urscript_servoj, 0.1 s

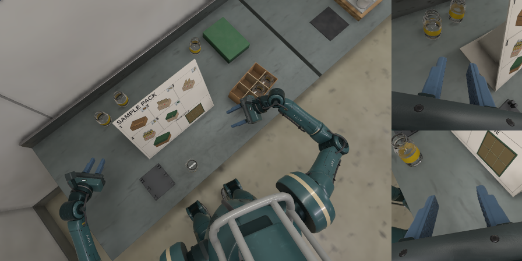R joints 15 58 -14 111 -80 72 -53, 420 -225 150, 17 74 -65, 97 -23 0, 55. L joints 14 61 -3 105 -96 57 -22, 527 348 207, 67 -46 -58, -57 -82 1, 30. Torso joints 459. Base. Camera 270 49 1121, 18 -11 -98, -50 -87 0
servoj([0.2554, 1.0154, -0.2426, 1.9343, -1.3902, 1.2496, -0.9308]) # right
rq_move(127) # right
servoj([0.2406, 1.0669, -0.0439, 1.8265, -1.6718, 0.9991, -0.3896]) # left
rq_move(185) # left
set_torso([0.459])
set_base([0.000, 0.000, 0.0000])

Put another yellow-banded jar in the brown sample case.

servoj([0.3119, 0.9455, -0.3432, 2.0224, -1.4549, 1.2537, -0.8720]) # right
servoj([0.2408, 1.0668, -0.0441, 1.8258, -1.6711, 0.9991, -0.3905]) # left
set_base([0.000, 0.000, 0.0001])
